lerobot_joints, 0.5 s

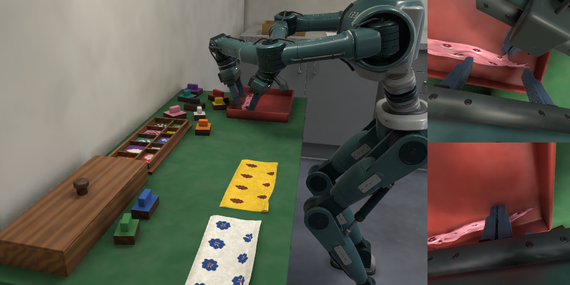R joints 87 -3 -104 90 -113 82 -72, 436 81 21, 35 -7 -93, 20 98 0, 1. L joints 80 14 -84 64 97 -103 -128, 481 67 53, -38 -1 -92, -1 100 0, 84. Torso joints 312. Base. Camera 218 1477 490, 23 -89 -40, -97 -25 0
{"right_j1.pos": 87.5, "right_j2.pos": -2.5, "right_j3.pos": -104.2, "right_j4.pos": 89.8, "right_j5.pos": -112.9, "right_j6.pos": 81.9, "right_j7.pos": -71.7, "right_grip.pos": 1, "left_j1.pos": 79.6, "left_j2.pos": 13.9, "left_j3.pos": -83.6, "left_j4.pos": 64.0, "left_j5.pos": 96.9, "left_j6.pos": -103.1, "left_j7.pos": -128.1, "left_grip.pos": 77, "t1.pos": 312.1, "forward.pos": 0.0, "left.pos": 0.0, "turn_left.pos": 0.0}

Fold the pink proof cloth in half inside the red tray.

{"right_j1.pos": 88.7, "right_j2.pos": -2.1, "right_j3.pos": -106.8, "right_j4.pos": 94.7, "right_j5.pos": -118.3, "right_j6.pos": 81.1, "right_j7.pos": -69.6, "right_grip.pos": 0, "left_j1.pos": 79.6, "left_j2.pos": 14.5, "left_j3.pos": -83.6, "left_j4.pos": 65.3, "left_j5.pos": 96.4, "left_j6.pos": -102.5, "left_j7.pos": -127.5, "left_grip.pos": 77, "t1.pos": 311.9, "forward.pos": 0.0, "left.pos": 0.0, "turn_left.pos": 0.0}
